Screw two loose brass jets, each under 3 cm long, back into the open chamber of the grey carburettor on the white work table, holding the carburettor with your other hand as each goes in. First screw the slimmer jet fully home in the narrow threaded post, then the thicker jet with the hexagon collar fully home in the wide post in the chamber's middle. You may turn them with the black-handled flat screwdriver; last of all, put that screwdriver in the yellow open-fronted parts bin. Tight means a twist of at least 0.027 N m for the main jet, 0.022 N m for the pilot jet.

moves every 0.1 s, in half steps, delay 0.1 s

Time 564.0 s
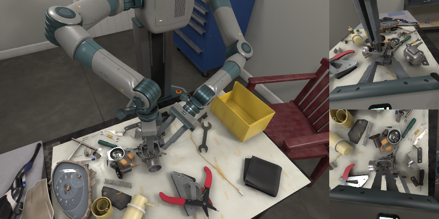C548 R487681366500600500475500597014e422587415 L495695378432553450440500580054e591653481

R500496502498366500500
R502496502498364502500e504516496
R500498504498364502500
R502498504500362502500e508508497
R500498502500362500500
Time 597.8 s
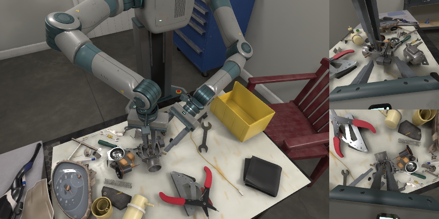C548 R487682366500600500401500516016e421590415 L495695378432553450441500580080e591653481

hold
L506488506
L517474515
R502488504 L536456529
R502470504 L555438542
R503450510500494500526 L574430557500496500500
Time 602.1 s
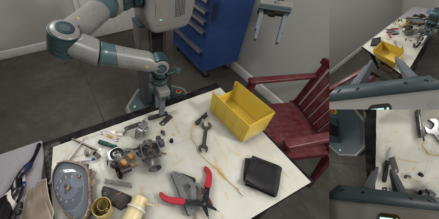C548 R496697426499600500536500407042e418598415 L611628464474564427406500533080e665607586

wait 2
R494510494
R491520487
R489530485
R491530487500500498500
R493528491
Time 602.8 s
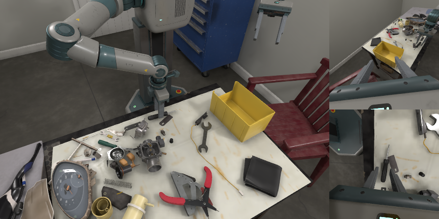C548 R494701423500600500536500407042e417600415 L611628464474564427406500533080e665606587

R496522498
R498514500
hold
hold
hold
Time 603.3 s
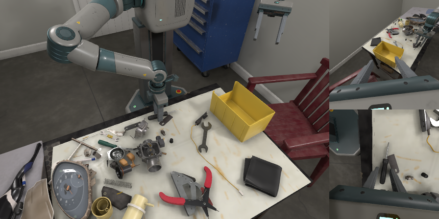C548 R494705423500600500536500407042e417602415 L611628464474564427406500533080e665606587

R500498502500500500460
R498498502500500500460
R498498502500500500463
hold
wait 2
R500480502
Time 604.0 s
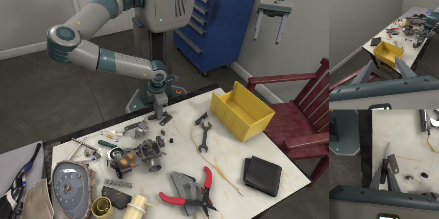C548 R494705423500600500536500407021e417602415 L611628464474564427406500533080e665606587

R500458502500502500500
R500426500500506500500
R498400502500510500500e487442507
R498376502500512500500
R500358502500512500500
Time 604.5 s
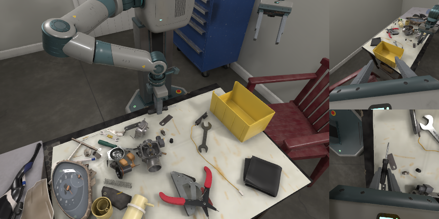C548 R494689423500600500531500405021e414593417 L611628464474564427406500533080e665606587

R504352502502514500500
R516354503502520500500e503422512
R550380503502532500500
R590412502500544502500
R626452503500554502500
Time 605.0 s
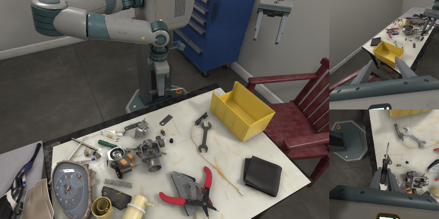C548 R501662423500600500513500401021e417578418 L611628464475564427406500533080e665607586

R644482502500560500500e652470470
R648500502500560500500
R648504502500560498500
R648506504500560498500
R648506502498562498500e650498502
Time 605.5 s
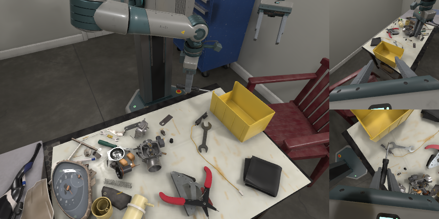C548 R532660423499600501469500405021e450574413 L611628464474564427406500533080e665607586

R648508502498562498500e650502510
R650506500498562498500e649502520
R648506500498562498500
R644506500498560498500
R630506501498554496500
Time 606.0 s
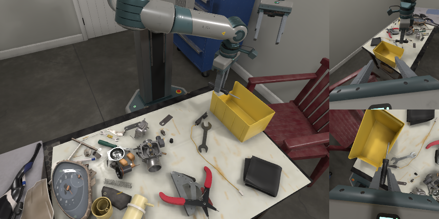C548 R565662424498600500430499429021e482575418 L611628464474564427406500533080e665607586

R612504502498546496500
R586502500498536496500
R560502498498526498500e562510526
R532500498
hold
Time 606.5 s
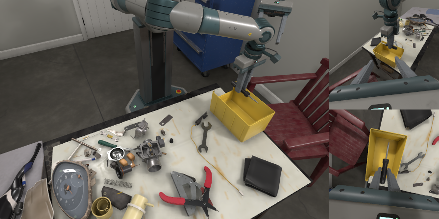C548 R583663424500600500414500449021e499577424 L611628464474564427406500533080e665607586

hold
hold
hold
hold
R498516500500502500500
R498538500
